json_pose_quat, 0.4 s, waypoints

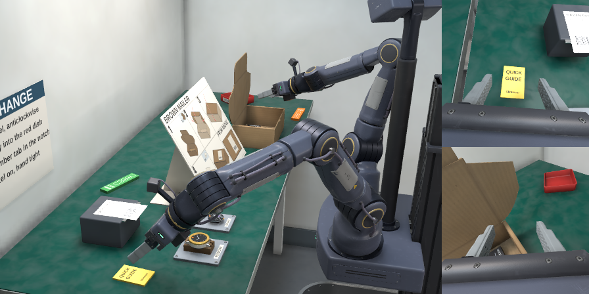R 425 -418 127, 83 -34 -45, -45 -87 -17, 69. L 528 625 85, 68 -7 -73, -10 -99 0, 77. Base. Camera 113 1605 766, 22 -90 -39, -97 -24 0
{"right": {"position": [0.425, -0.418, 0.127], "rotation": [0.054, 0.815, -0.244, 0.523], "gripper": 0.069}, "left": {"position": [0.528, 0.625, 0.085], "rotation": [0.021, 0.928, -0.046, 0.370], "gripper": 0.077}, "base": [0.000, 0.000, 0.000]}

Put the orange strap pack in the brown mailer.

{"right": {"position": [0.380, -0.502, 0.106], "rotation": [0.158, 0.734, -0.448, 0.486]}}
